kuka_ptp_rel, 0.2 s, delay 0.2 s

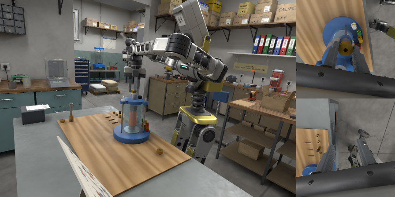R joints 106 70 -87 104 -79 107 -94, 400 -349 1151, 0 0 -100, -76 -65 0, 47. L joints 110 26 -102 99 -72 84 156, 424 68 1098, 0 0 -100, -100 9 0, 29. Torso joints 483. Base. Camera 573 960 1301, -25 -93 -26, -97 23 9

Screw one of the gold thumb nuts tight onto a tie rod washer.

R: PTP_REL {A1 -0.01, A2 -0.05, A3 -0.01, A4 -0.03, A5 -0.01, A6 0.00, A7 0.02}
L: PTP_REL {A1 -0.13, A2 0.03, A3 -0.09, A4 0.02, A5 -0.13, A6 -0.13, A7 -0.02}
L: GRIP(19.2)
